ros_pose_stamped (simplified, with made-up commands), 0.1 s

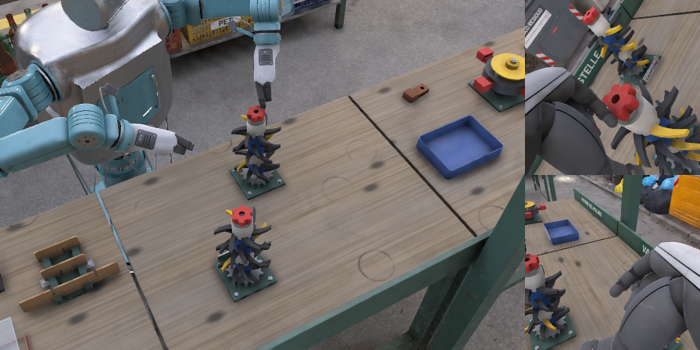R 516 -123 335, -23 58 -78, 93 38 0, 39, tips 15 10 124, 15 83 125, 6 44 74. L 515 168 267, 0 0 -100, -71 70 0, 33, tips 15 -11 124, 15 -74 125, 7 -44 74. Base. Camera 1241 -626 1274, -43 47 -77, 74 67 0
right_pose: {position: {x: 0.5164, y: -0.1230, z: 0.3349}, orientation: {x: -0.528, y: -0.783, z: -0.184, w: 0.274}}
right_gripper: {position: 0.0389}
right_thumb: {thumb_x: 0.0152, thumb_y: 0.0096, thumb_z: 0.1243}
right_index: {index_x: 0.0147, index_y: 0.0831, index_z: 0.1251}
right_middle: {middle_x: 0.0063, middle_y: 0.0439, middle_z: 0.0741}
left_pose: {position: {x: 0.5149, y: 0.1684, z: 0.2673}, orientation: {x: 0.385, y: -0.923, z: -0.001, w: 0.002}}
left_gripper: {position: 0.0333}
left_thumb: {thumb_x: 0.0150, thumb_y: -0.0108, thumb_z: 0.1243}
left_index: {index_x: 0.0147, index_y: -0.0744, index_z: 0.1248}
left_middle: {middle_x: 0.0065, middle_y: -0.0438, middle_z: 0.0739}
base: {forward: 0.0000, left: 0.0000, turn_left: 0.000}

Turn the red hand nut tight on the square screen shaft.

right_pose: {position: {x: 0.5168, y: -0.1235, z: 0.3346}, orientation: {x: -0.527, y: -0.783, z: -0.184, w: 0.274}}
right_gripper: {position: 0.0384}
right_thumb: {thumb_x: 0.0153, thumb_y: 0.0093, thumb_z: 0.1243}
right_index: {index_x: 0.0148, index_y: 0.0825, index_z: 0.1252}
right_middle: {middle_x: 0.0063, middle_y: 0.0439, middle_z: 0.0742}
left_pose: {position: {x: 0.5255, y: 0.1571, z: 0.2662}, orientation: {x: 0.397, y: -0.918, z: -0.001, w: 0.001}}
left_gripper: {position: 0.0385}
left_thumb: {thumb_x: 0.0151, thumb_y: -0.0100, thumb_z: 0.1242}
left_index: {index_x: 0.0142, index_y: -0.0850, index_z: 0.1248}
left_middle: {middle_x: 0.0066, middle_y: -0.0438, middle_z: 0.0740}
base: {forward: 0.0000, left: -0.0002, turn_left: 0.000}
